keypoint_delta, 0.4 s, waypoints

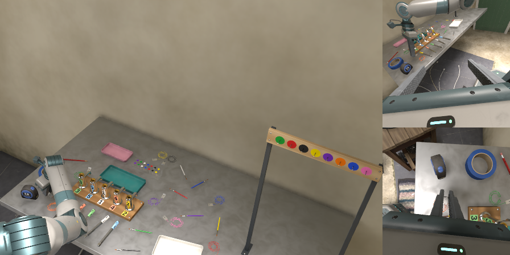R -589 1498 1347, -31 92 24, 58 -1 81, 14. L -800 1353 1029, 83 50 23, 24 5 -97, 128. Base. Camera 2347, 3 63 78, 100 -5 0

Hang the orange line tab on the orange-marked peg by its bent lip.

R546365459443452543436453533 L500500500500500500500500500 B500500500
